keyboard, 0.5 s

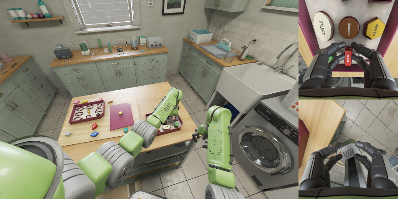R 299 656 298, 0 100 0, 75 0 -66, 34, tips 18 -25 147, 18 25 147, -18 24 146, -18 -25 146. L 150 708 496, 3 100 1, -25 0 97, 12, tips 18 14 147, 18 -14 146, -18 -15 147, -18 15 147. Base. Head 15 45. Camera 743, -2 71 71, 100 2 0

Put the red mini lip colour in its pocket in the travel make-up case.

L> f1
